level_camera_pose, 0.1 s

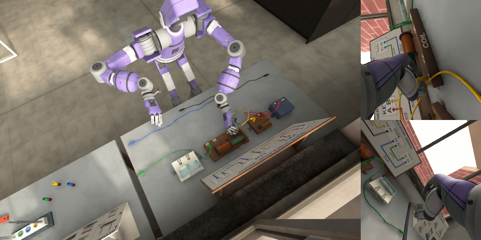R -237 916 447, -13 77 -63, 55 -47 -69, 13, tips 17 27 107, 17 67 108, 6 43 74, -10 40 66. L 225 1111 480, 79 47 -41, 46 1 89, 5, tips 17 -32 106, 18 -60 108, 6 -45 62, -10 -43 56. Base. Camera 1158, -10 88 45, 99 12 0
R441729362487577437555453431013t500500500i500500500m500500500r500500500 L556778370579547459546501589005t500500500i500500500m500500500r500500500 B500500500

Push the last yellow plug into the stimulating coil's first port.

Ri500499500 L556778370579547460545501589016t500508501i499492500m500502507r500502506
